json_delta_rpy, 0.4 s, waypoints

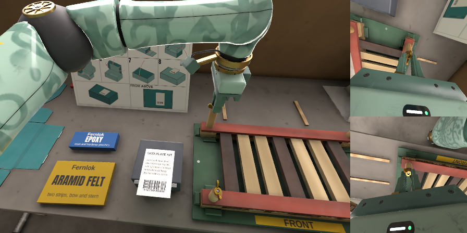R 267 -484 938, 1 0 -100, -39 92 -1, 13. L 469 -77 970, 0 2 -100, 100 6 0, 14. Base. Head 5 52. Camera 172 6 1291, 61 5 -79, 9 -100 0

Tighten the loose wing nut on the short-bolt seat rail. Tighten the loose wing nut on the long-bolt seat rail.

{"right": {"position": {"x": -0.5, "y": 0.9, "z": -1.0}, "rotation": {"roll": 0.4, "pitch": 0.5, "yaw": -56.8}, "grip": 0.00}, "left": {"position": {"x": -0.4, "y": -0.2, "z": -0.5}, "rotation": {"roll": -0.5, "pitch": 0.5, "yaw": -57.1}, "grip": 0.00}, "base": {"forward": 0.1, "left": 0.7, "turn_left": 0.0}}
